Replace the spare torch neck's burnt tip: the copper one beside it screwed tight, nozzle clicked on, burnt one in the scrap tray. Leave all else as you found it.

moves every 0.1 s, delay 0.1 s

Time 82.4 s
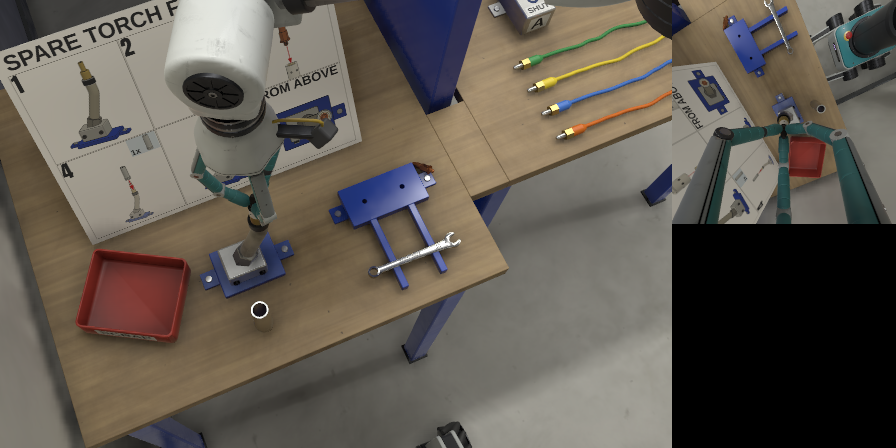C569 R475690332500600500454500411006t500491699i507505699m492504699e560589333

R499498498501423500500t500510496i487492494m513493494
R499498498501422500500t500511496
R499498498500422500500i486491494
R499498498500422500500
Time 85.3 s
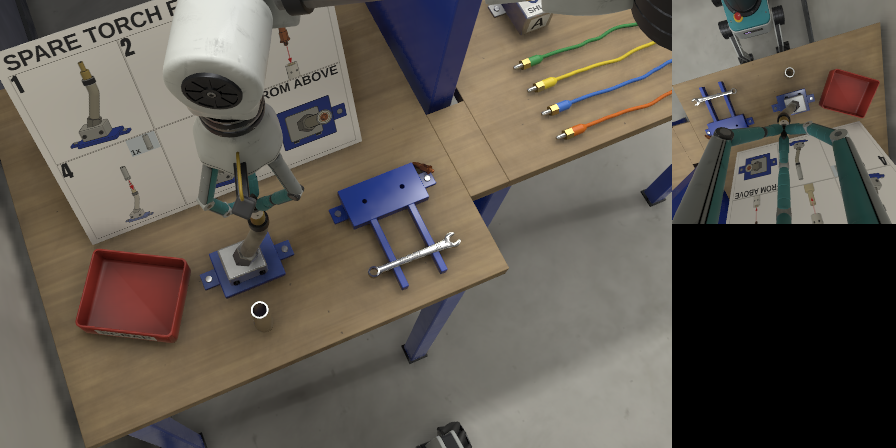C569 R475690332500600500407500537009t500490699i509506700m490506700e561591333

Ri501500500m499500500
Rt500499500i501501500m499501500
Rt500498500i502501500m498501500
Rt500497500i502501500m498501500
Rt500497500i503501500m498501500
Rt500498500i503501500m498501500
Rt500498500
hold
R499499498500512500500
R499499498500533500500
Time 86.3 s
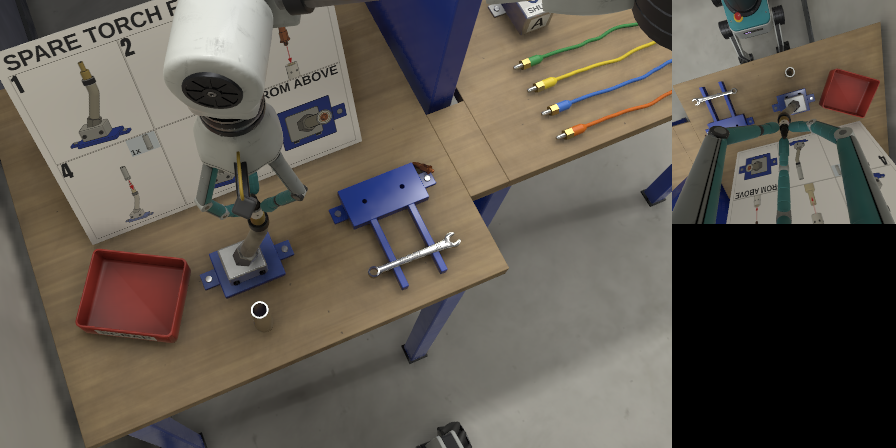C569 R475690332500600500407500537017t500485699i513507700m487507700e561591333

R499499498500554499500
R499499499500568499500
R499499499500574500500
R499499499500576500500e500498500
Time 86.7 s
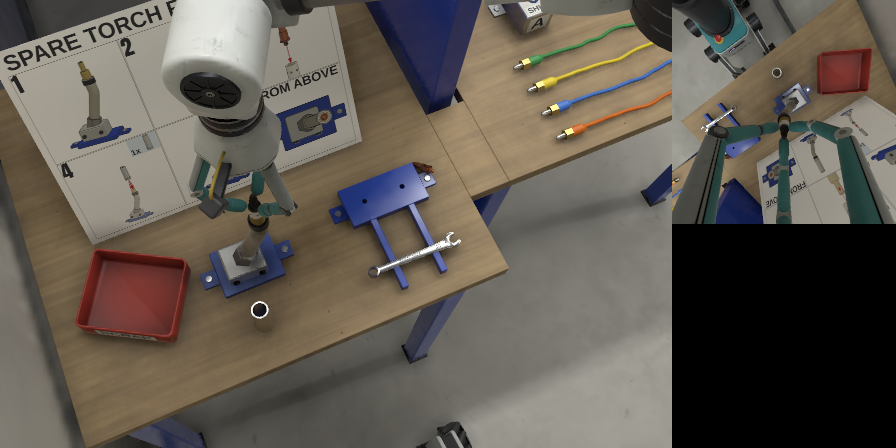C569 R475690332500600500430500572017t500485699i513507700m487507700e560592333

R500499499500577500500
R500498499500577500500
R500499498500578500500
R500499498500578500500
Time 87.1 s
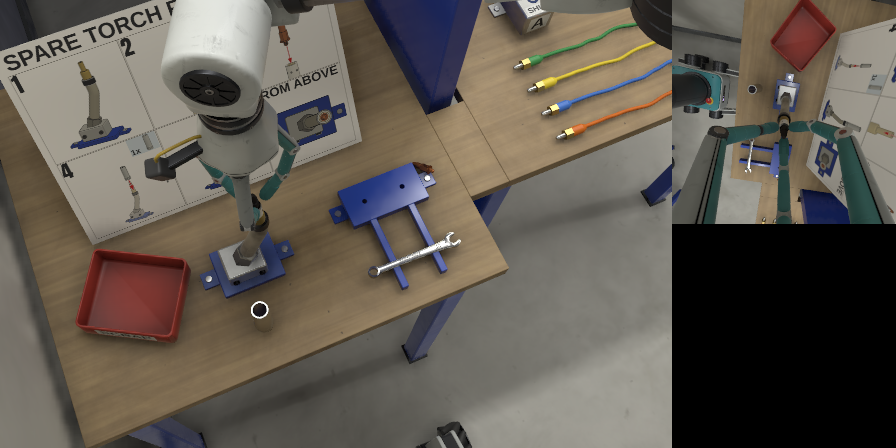C569 R475690332500600499512501599017t500485699i513507700m487507700e560591333

R500499498500578500500
R500499499500577500500
R499499499500577500500
R499499499500577499500
